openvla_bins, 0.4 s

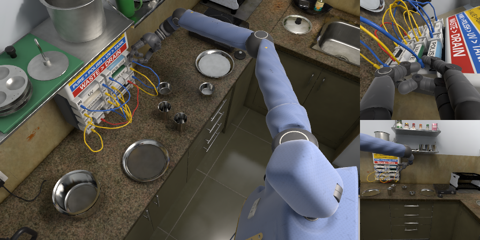R -248 -316 1614, -76 65 6, -50 -51 -70, 0, tips 0 -10 167, 15 12 178, -15 -25 119. Base. Camera 1502, 0 -55 -83

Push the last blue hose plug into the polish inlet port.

127 127 128 128 128 128 0 128 134 122 128 128 128 128 128 128 128 128 128
